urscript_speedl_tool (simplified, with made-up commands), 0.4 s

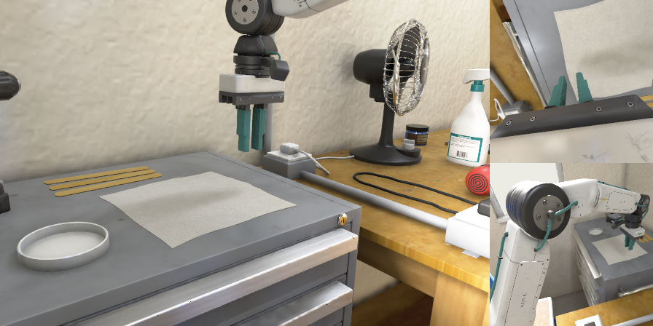R 12 172 732, -2 100 -2, -76 -3 -65, 20. Camera 1227, 0 27 96, 100 -1 0

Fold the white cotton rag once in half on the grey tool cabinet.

speedl(in_tool([-0.012, -0.023, 0.145, -0.03, 0.00, 0.00]), a=5)
rq_move(209)
